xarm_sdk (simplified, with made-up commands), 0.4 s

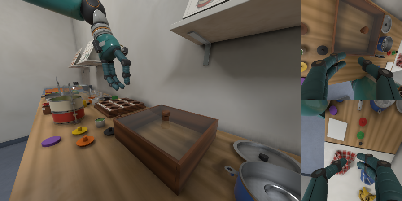R 290 -296 283, -1 0 -100, 97 24 -1, 24, tips 0 -21 145, 12 20 146, -12 20 147. L 337 368 206, 14 -38 -91, 12 -91 40, 28, tips 0 23 146, 12 -22 146, -12 -22 147. Base. Head 46 14. Camera 173 67 230, 68 70 -25, 72 -70 0
right.set_servo_cartesian([289.6, -296.0, 282.7, -179.7, 0.1, 104.1])
right.set_gripper_position(160)
right.move_thumb(0.0, -20.9, 145.1)
right.move_index(11.5, 19.8, 146.3)
right.move_middle(-11.5, 19.9, 146.5)
left.set_servo_cartesian([336.5, 368.1, 205.7, 156.3, -4.6, 9.6])
left.set_gripper_position(187)
left.move_thumb(0.0, 23.0, 145.7)
left.move_index(11.5, -21.7, 146.4)
left.move_middle(-11.5, -21.9, 146.8)
base.move(0.0, 0.0, 0.0)
head.move(45.9, 14.3)

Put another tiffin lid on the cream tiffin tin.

right.set_servo_cartesian([289.6, -295.9, 282.7, -179.7, 0.1, 104.1])
right.set_gripper_position(163)
right.move_thumb(0.0, -20.6, 145.0)
right.move_index(11.5, 20.7, 146.7)
right.move_middle(-11.5, 20.2, 146.6)
left.set_servo_cartesian([368.4, 292.9, 186.8, 146.9, -4.1, 15.3])
left.move_thumb(0.0, 23.5, 145.7)
left.move_index(11.5, -21.8, 146.4)
left.move_middle(-11.5, -22.2, 146.7)
base.move(-0.2, -0.1, 0.0)
head.move(45.8, 14.3)
